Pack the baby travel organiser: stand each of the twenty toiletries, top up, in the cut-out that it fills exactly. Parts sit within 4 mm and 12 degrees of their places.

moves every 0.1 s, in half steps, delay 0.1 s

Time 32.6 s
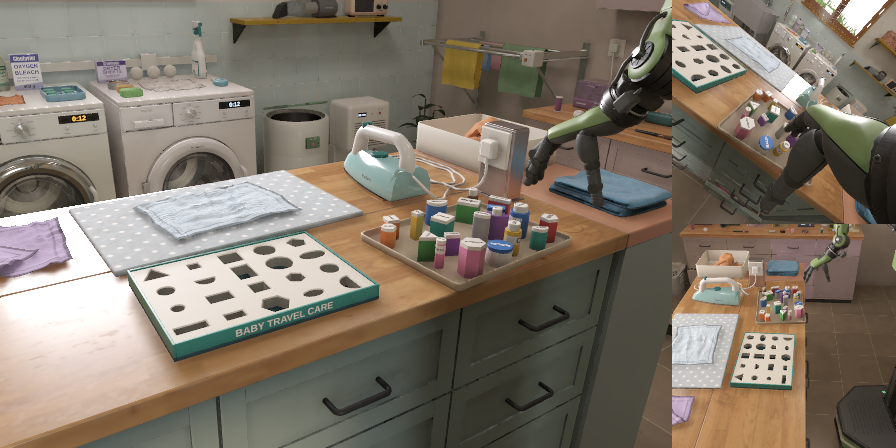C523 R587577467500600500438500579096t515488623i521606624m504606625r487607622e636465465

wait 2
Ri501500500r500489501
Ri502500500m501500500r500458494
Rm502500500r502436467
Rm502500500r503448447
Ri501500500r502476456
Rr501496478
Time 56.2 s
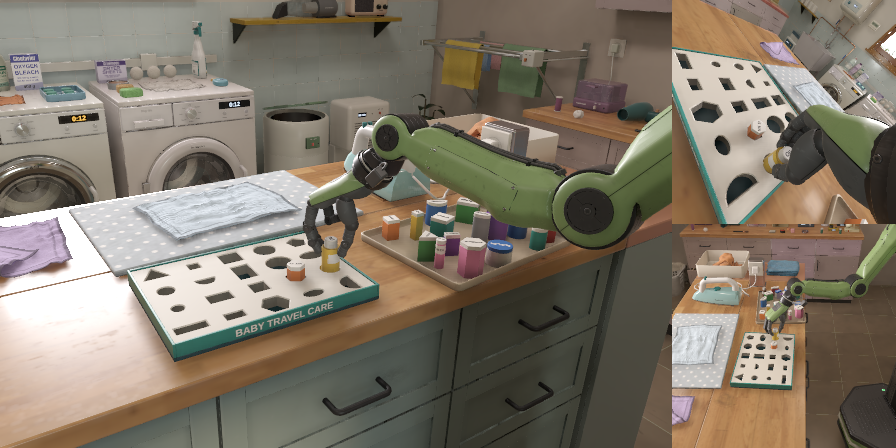C523 R497604466501600502411500546023t515528624i523566625m506566625r490542556e576563410

R500510500
R500508500
R500504500
hold
R500500500
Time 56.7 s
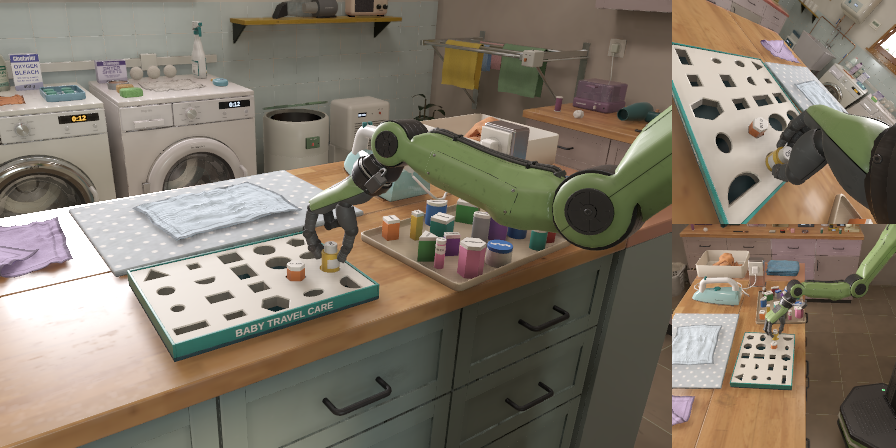C523 R497606466501600502411500546023t515528624i523566625m506566625r490542556e576563410

hold
Rt500508498i500496499m500495498r500501500
Rt500503500i500499500m500498500
R500498500t500499500i500501500m500501500r500499500
R500496500t500498500i500502500m500502500r500499500
R500494500t500497500i500504500m500504500
R500486500t500496500i500504500m500504500
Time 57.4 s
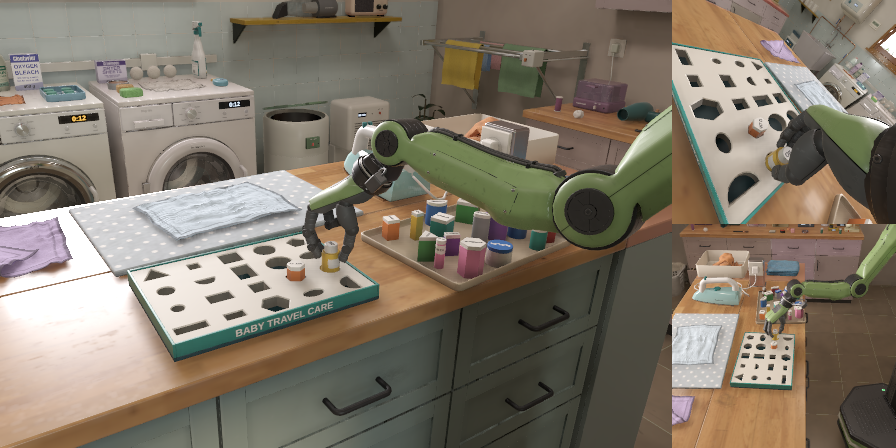C523 R497606466501600502411500546027t515525624i524567625m506568626r490542556e576563410

R500474500m500504500r500500501
R502450501r500499505
R505430507497502500500t500505500i500496500m500495500r500498510
R523432536497512498500t501505499i500499500m500497499
R543450568497524495500t501509498i499497499m500495498r500500503
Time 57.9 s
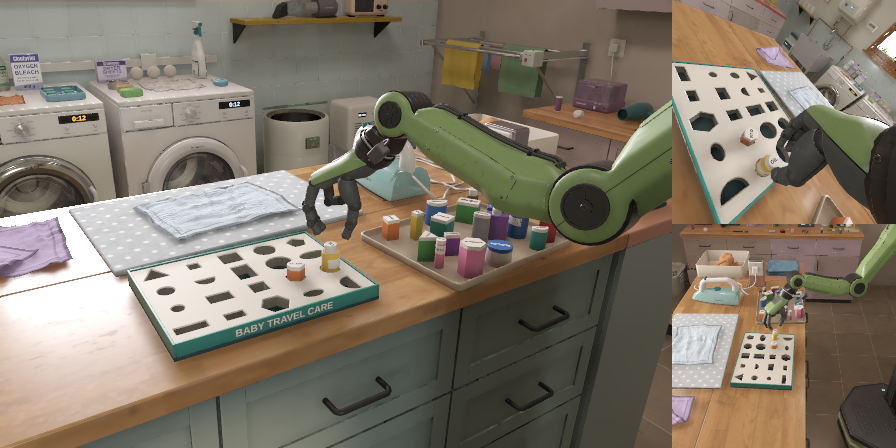C523 R498594467500600501412500547030t515524625i524569625m506570626r490540563e575562411

R557472589497530495500t500501500i500499500m500499500r500500502
R562490593497532495500t500503500i500497500m500497500r500501500
R567498592498534493500t500506499i500496500m500496500r500501498
R570500592499534494500t500499500i500501500m500499500r500500501
R573500591501534496500t500503500i500499500m500498500r500499500
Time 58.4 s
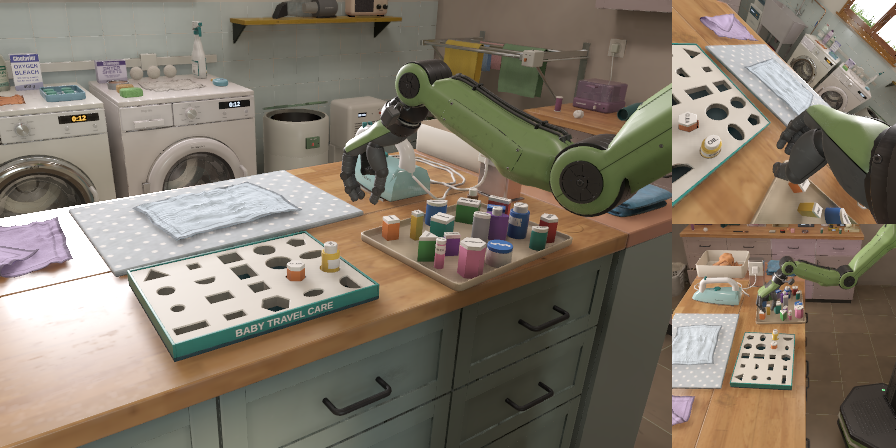C523 R514589490505600497429506570018t515532623i523565625m506565625r490541564e580558425

R575500588501534498500t500496501i500501500m500501500r500499502
R578500585501532498500
R579500584501532498500m500501500
R583500582503532500500
R584498580503534500500
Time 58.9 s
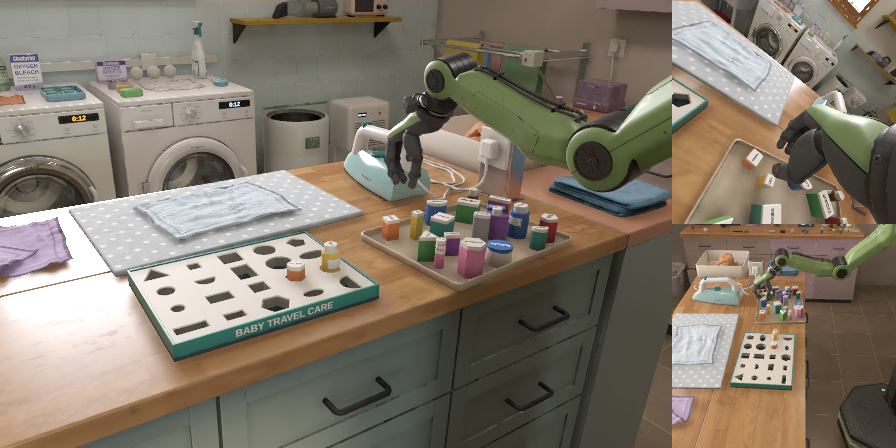C523 R534589512506600496453506588022t515528624i523566625m506565625r490540566e590554438

R587500577504534501500
R589498574504532501500
R592500571504532501500
R590498567505532504500
R587500562505530504500
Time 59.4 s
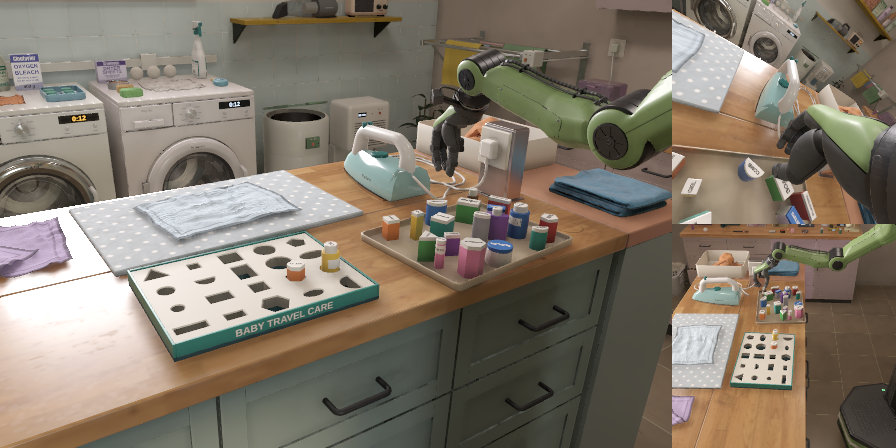C523 R556589532504600497482503598023t515528624i523566625m506566625r490540566e600549448

R578500552505526504500
R560498537503520502500
R541498522503512502500
R521498509502506501500
hold
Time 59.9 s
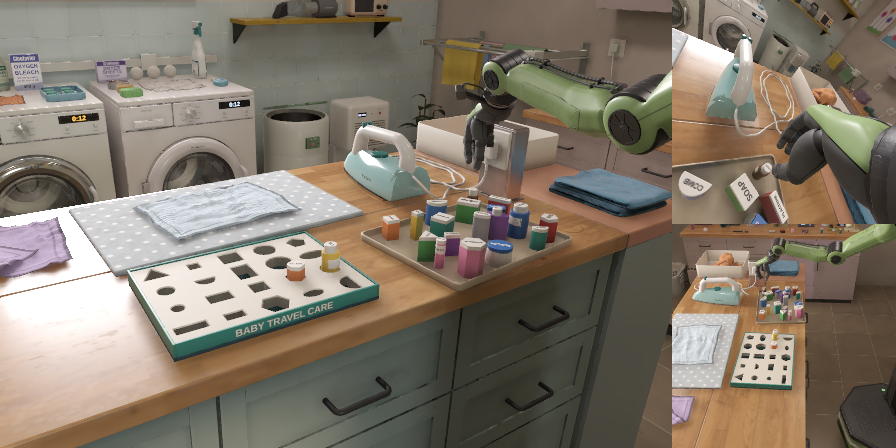C523 R572589543501600500500500600023t515528624i523566625m506566625r490540566e607545453

R500498500500500500500
R500500500
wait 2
R500510497e501512498
R498526499e501528498
R500542500e500542500
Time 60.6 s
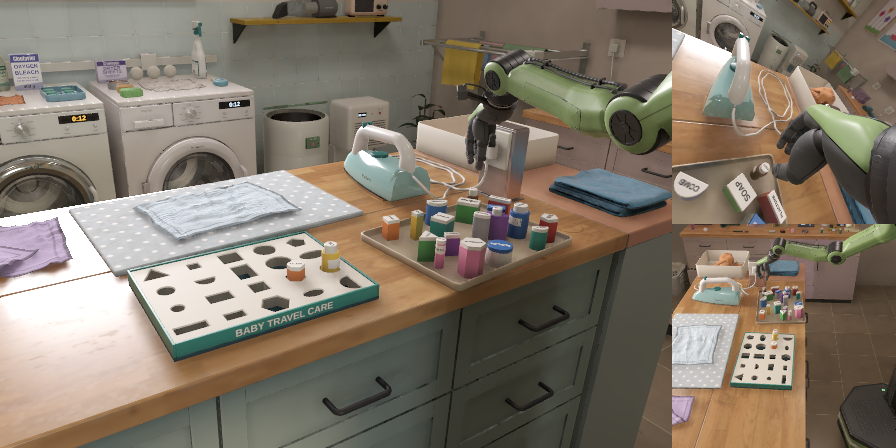C523 R572589543501600500501500600023t515528624i523566625m506566625r490540566e608545453

R499544502e500544500
R500536500e500538500
R500518500e500522500
hold
hold
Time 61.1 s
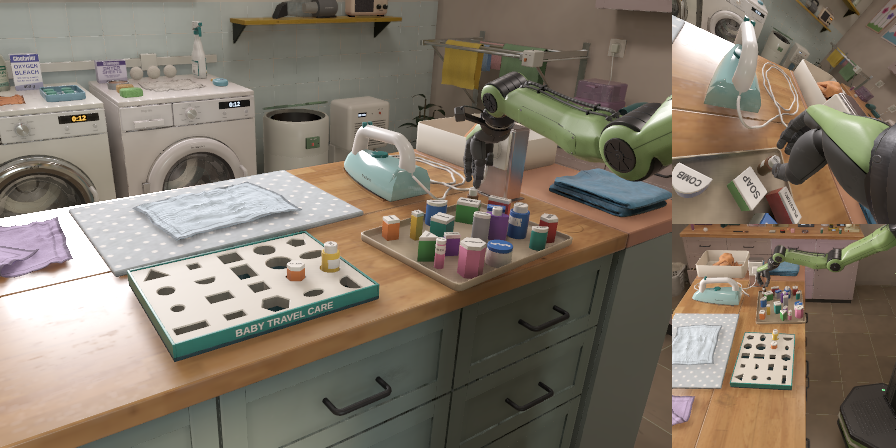C523 R572599543501600500501500600023t515528624i523566625m506566625r490540566e608555453

hold
hold
R498512499
R500524497500498500500
R500526497
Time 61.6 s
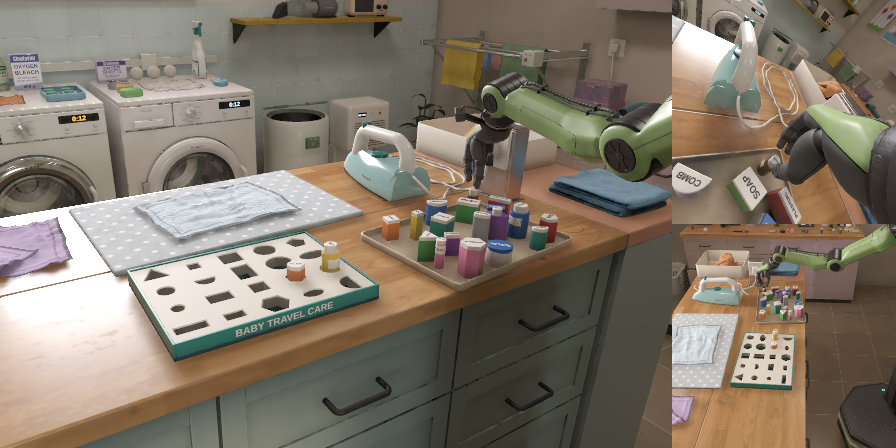C523 R572599543501600500501500600023t515528624i523566625m506566625r490540566e608555453

R500522500t500504500i500497500m500497500
R499514502m500496500
Rt500504500i500497500
R500502500t500504500i500496500m500496500
Rm500496500
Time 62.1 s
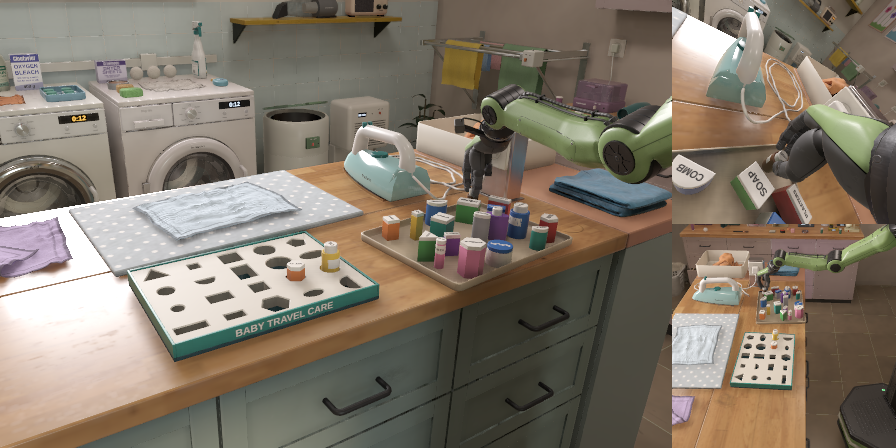C523 R572604543501600500500500600016t515532624i523564625m506562625r490540566e607555453

R500502500500500500500t499499500i500496500m500501500
Ri500496500m500501500
Ri500496500
Ri500496500
Rt501505499i500500499m500498499
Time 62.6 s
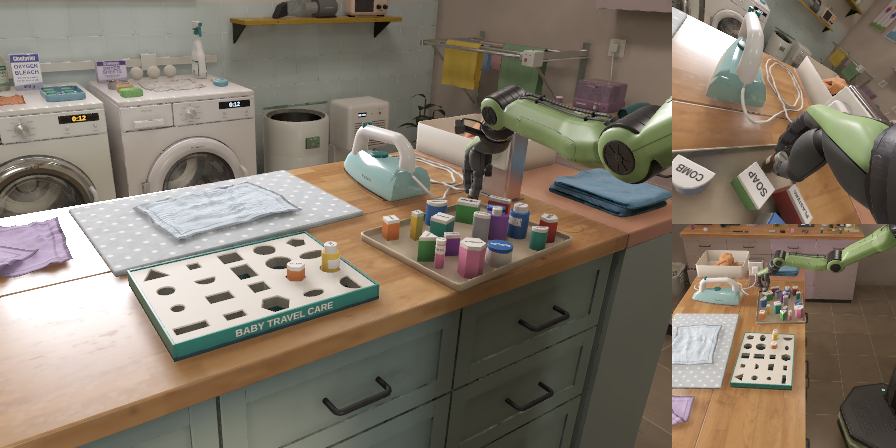C523 R572605543501600500500500600014t515531624i524558625m506562625r490540566e607555453

Rt501507498i500500499r500501498
Rm500497499r500500497
Ri499497499
Rt500505499i499496499m500496499r500500497
Rt500506499i499495499r500500497
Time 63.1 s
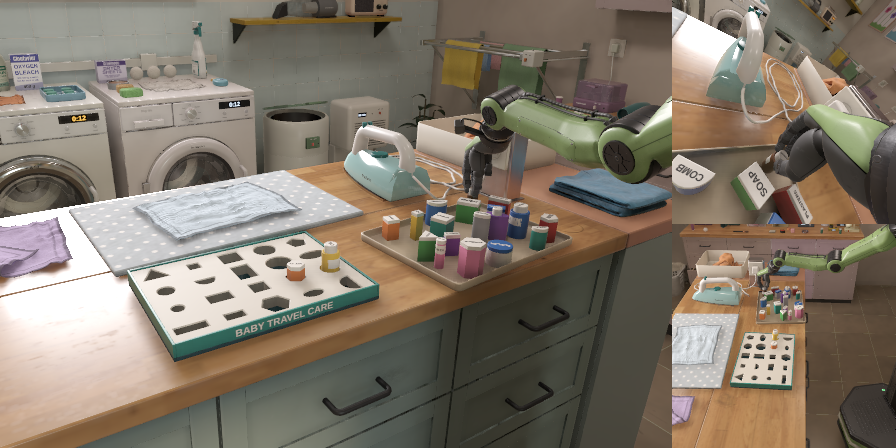C523 R572605543501600500500500600012t515534624i524559625m506562625r490540563e607555453

hold
R501498498r500501497
R501488498t501507498i499497499
R500474500
R497452500501500498500i499496499m500497499r500501498
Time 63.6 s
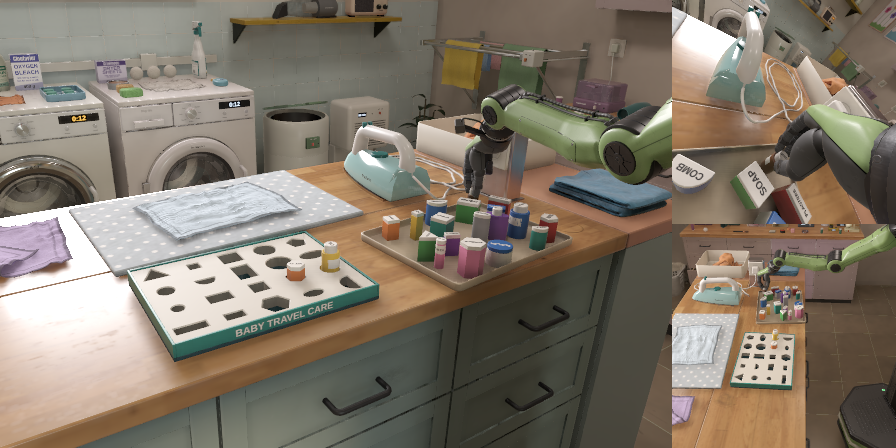C523 R572603543501600500500500600010t514534624i524558625m507560625r490541559e608555453

R497432498501502498500
R494426488t502507498i499495498r500501498
R489434476503500500500
R488462470r500501499
R490488471502500501500t501508498m499497499
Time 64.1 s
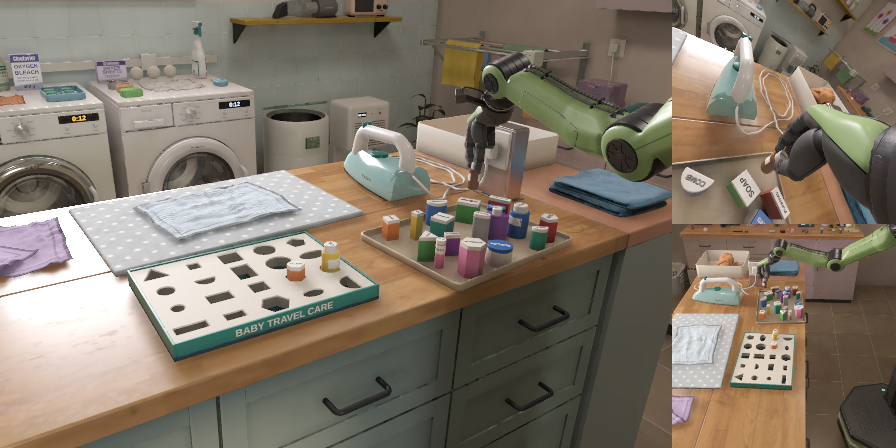C523 R571588540502600502500498600010t515534624i523559625m507560625r490542557e609555453

R494500482i499494499
Rt501509498m500496499
Ri499494498
R497500500t501510497i499493497m500496498
hold
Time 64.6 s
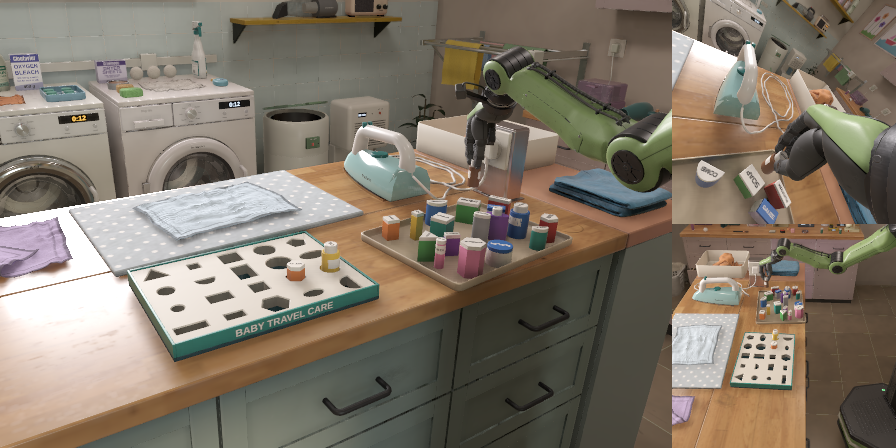C523 R570587537501600502500498600010t515534624i523558625m507559625r490543556e610558451

hold
Rt502511497i499494498 B500500502
B500500509
B500500520
B501500533
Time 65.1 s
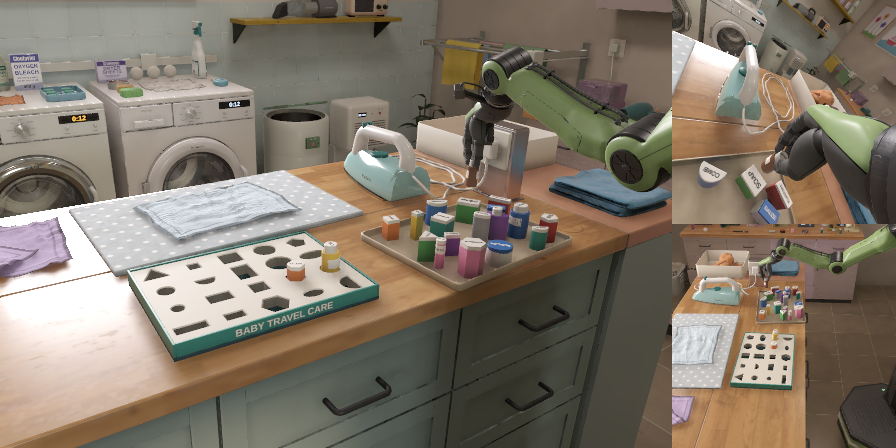C523 R568587536501600502500498600009t515534624i524558625m506559624r490543556e609558452

R496500499 B501500543
R496500499 B501500552
B501500559
R500498497 B501500567
B501500573
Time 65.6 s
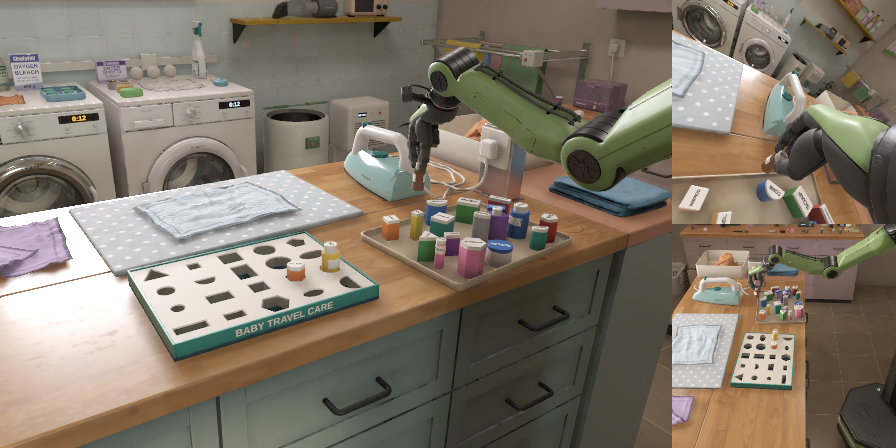C523 R537587528500600502483498599009t515534624i524558625m506559624r490543556e591558451

B501500578
R497500500 B501500580
R497500499501500502500 B501500582
R499498498 B501500582
B501500580
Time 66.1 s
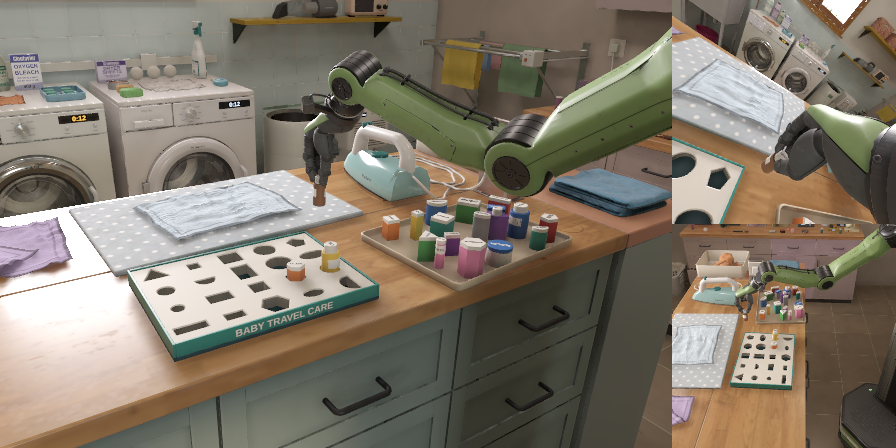C523 R487587502499600502456498590009t515534624i524558625m506559624r490543556e560558443

B501500577
B501500573
B501500567
B501500559
B501500550
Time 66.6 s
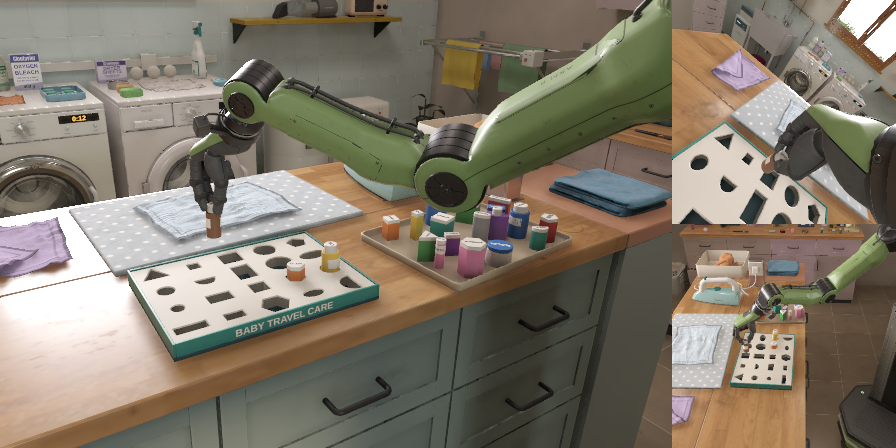C523 R447587464498600502433497575009t515534624i524558625m506559624r490543556e534558427

R502500502 B501500541
B501500531
B501500521
B500500510
R502498502500500500500
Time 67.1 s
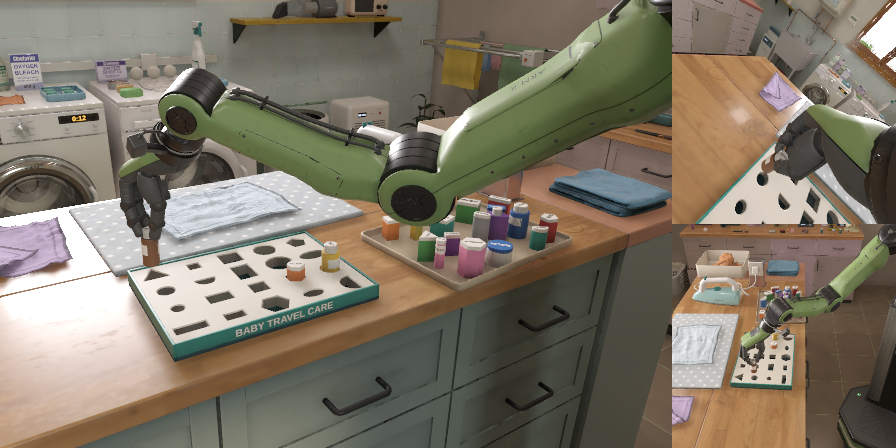C523 R432587441498600502424497565009t515534624i524558625m506559624r490543556e523558417

R502498502
hold
hold
R508500510502502500500
R518506522504504500500
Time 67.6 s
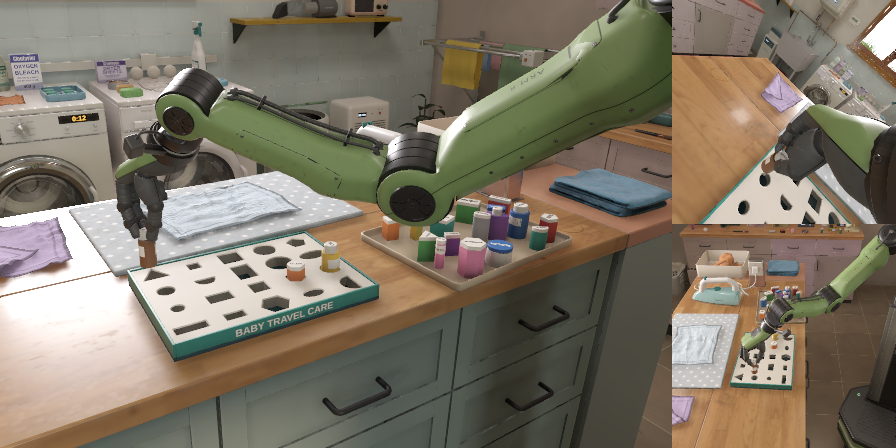C523 R432587440498600502423497564009t515534624i524558625m506559624r490543556e523558417

R520532524502504502500
R514558518
R506558508
R502540502
R502520500
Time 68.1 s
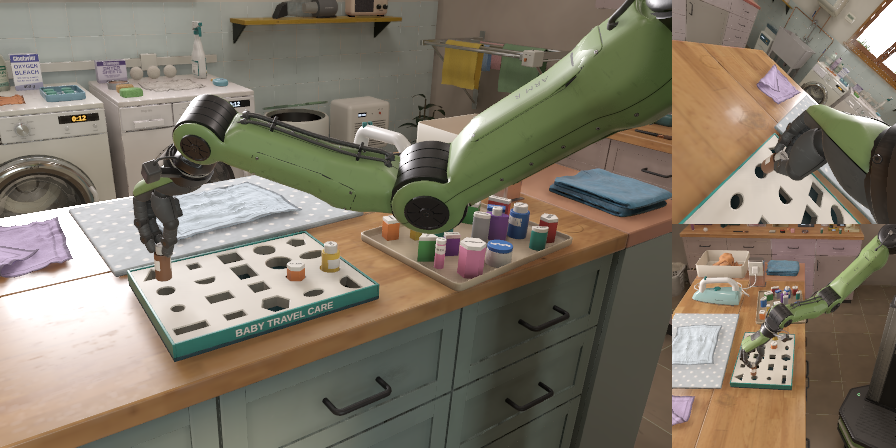C523 R435596445498600504425495566009t515534624i524558625m506559624r490543556e528562419

R502510500
hold
hold
hold
hold
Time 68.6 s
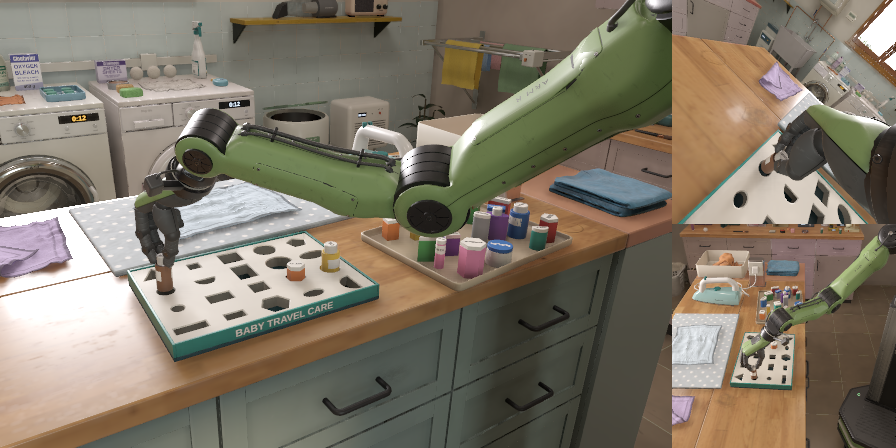C523 R435599445497600504425496566009t515534624i524558625m506559624r490543556e528562419

hold
R500498498
hold
hold
R500498500
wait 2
R500500500500500498500
R500502498500500494500
R500506498
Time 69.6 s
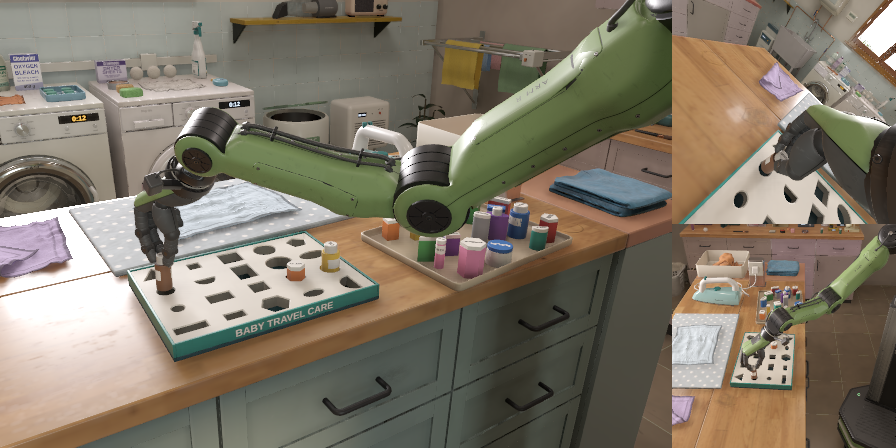C523 R435598445498600504425496566009t515534624i524558625m506559624r490543556e528562419

R500510500500500498500
R500512500
R500510500500498500500
R500510500
R500510500
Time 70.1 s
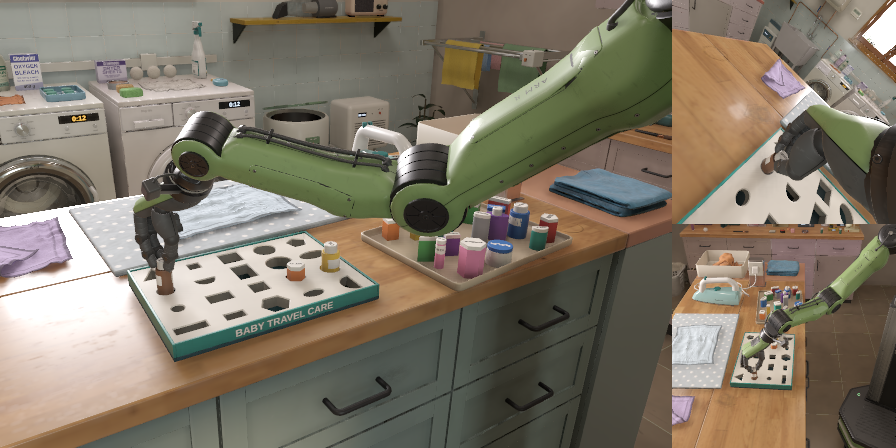C523 R435601445500600503424498565009t515534624i524558625m506559624r490543556e527562418

R500512498
R500510498
R500510500
R500510500500498500500
hold
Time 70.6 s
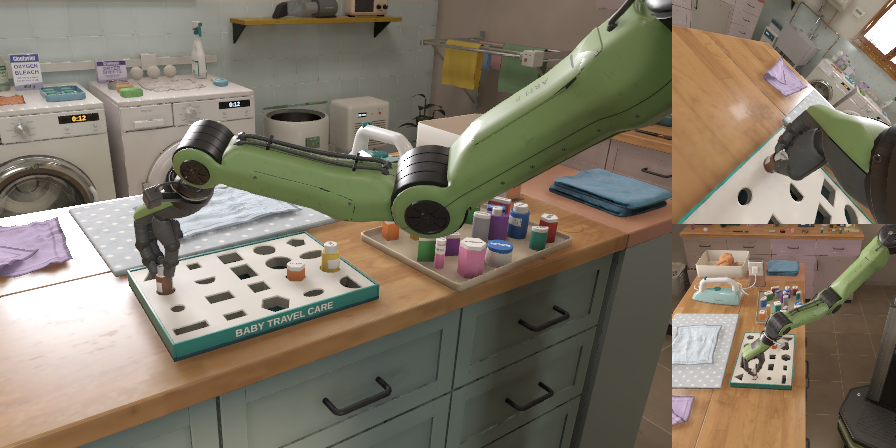C523 R435603445500600503424498565009t515534624i524558625m506559624r490543556e527562418

hold
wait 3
R502500500t501506499i499496499m500498500
Rt499500500i500499500m500499500
R500498500500500500500t500498500i500502500m500502500
R500496500t500497500i500503500m500503500
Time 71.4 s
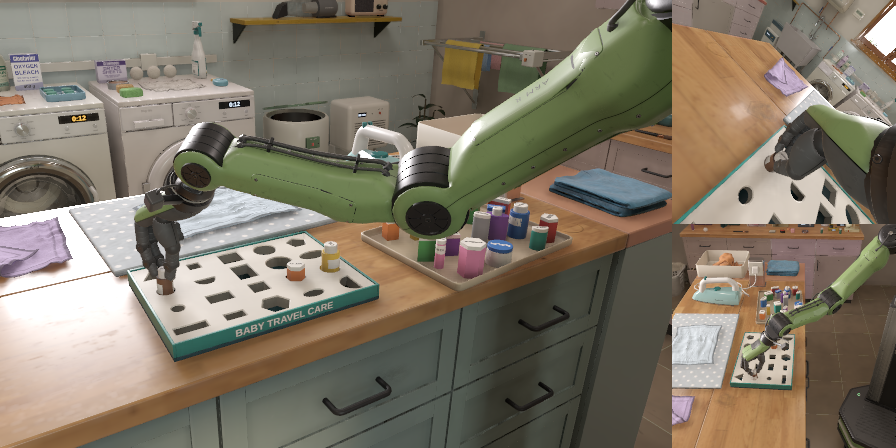C523 R435604445500600503424498564011t515533625i524558625m506559625r490543556e528563418

R500490500t500497500i500504500m500505500
R502480500500502500500
R516468496502504500500t500498500i500503500m500502500r500498504
R536462491502508500500t501497500i500504500m500502501r500499505
R566472485502512500500t501489500i500512500m500511501r500499505
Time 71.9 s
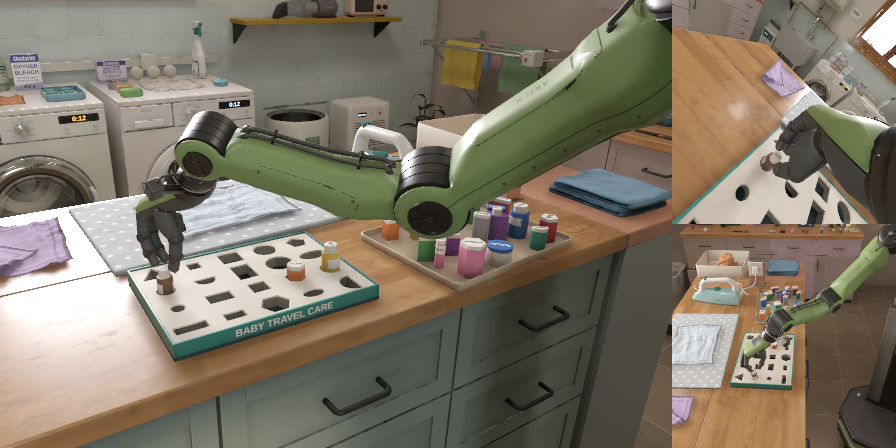C523 R437599444500600504425497566019t514529625i524563625m506564625r490542558e528563419

R588486478502514500500t500485500i500516500m500516501r500499505
R597496470500514500500t500487500m500513500r500499505
R599500466500514500500r500499504
R597502464500512500500
R595502464500512498500
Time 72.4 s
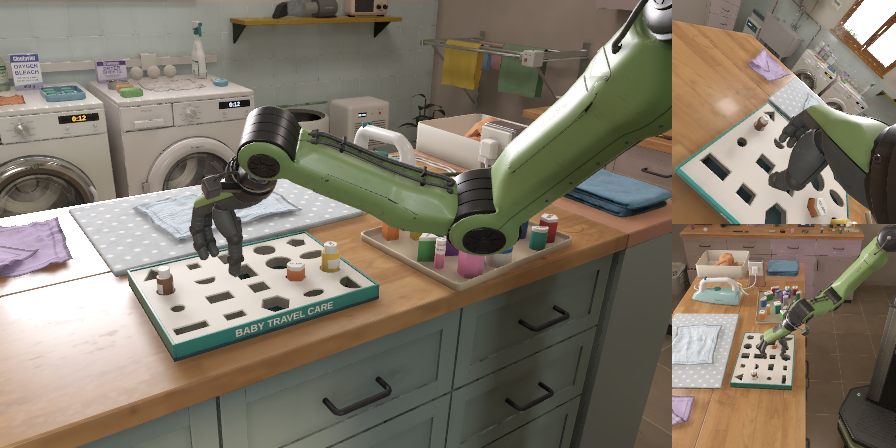C523 R461596438500600505433496575050t515514625i524580625m506580625r490541565e546571425

R587500466498510498500
R573500471
R554502477498504500500
R534502485
R516502492
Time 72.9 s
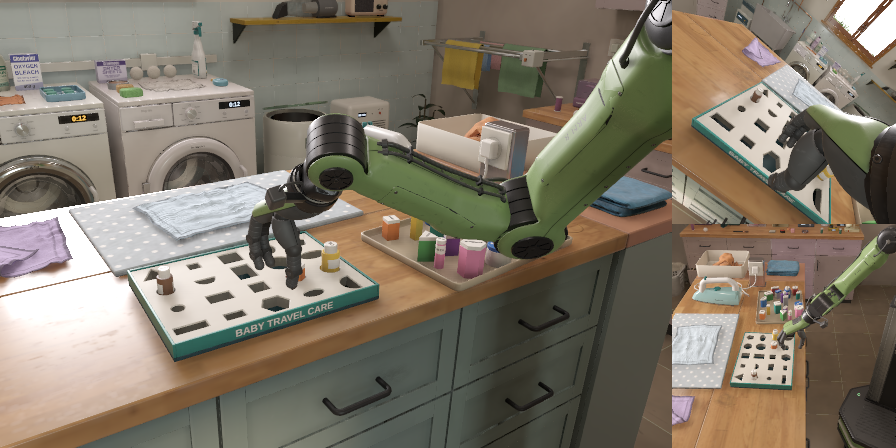C523 R480596430499600504438496579051t515513625i524580625m506580625r490540566e563575430

R504500496500500498500
R500500498
hold
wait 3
R500502500
hold
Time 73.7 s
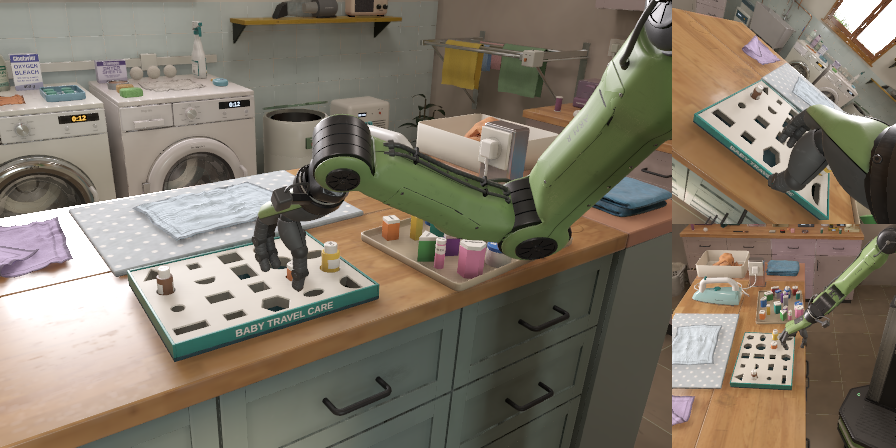C523 R481596430500600504438497579051t515513625i524580625m506580625r490540566e563575430

hold
hold
B500500497
B498500489
B496500475
B495500461
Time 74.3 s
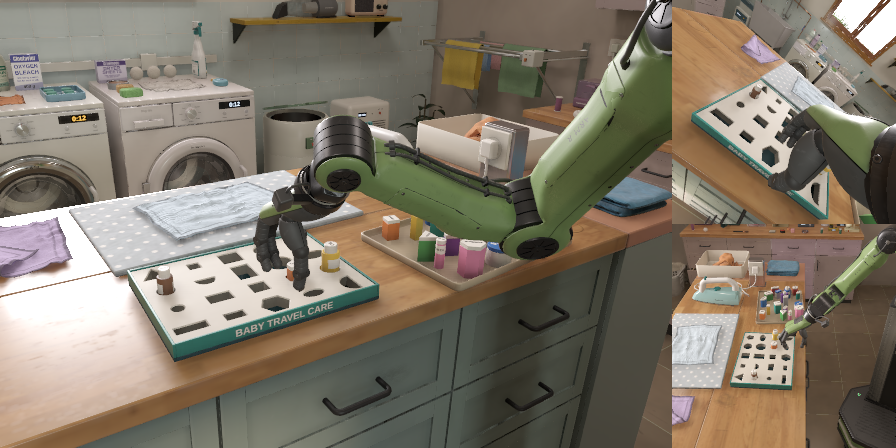C523 R482597431500600504439497579051t515513625i524580625m506580625r490540566e564575430

R504498502 B494500449
R502500502500502500500 B492500439
B490501432
B490501426
B490501423
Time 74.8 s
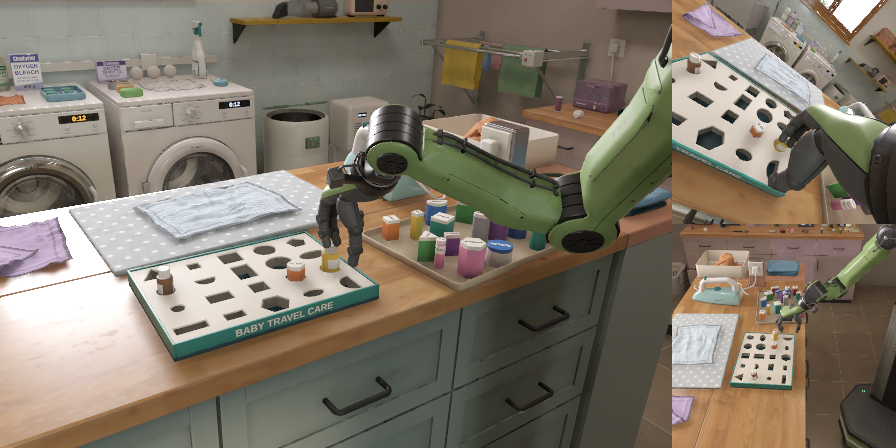C523 R509597455502600504459497591051t515513625i524580625m506580625r490540566e591575437

B489501422
R500500500 B489501423
B490501428
B491501434
B492501443
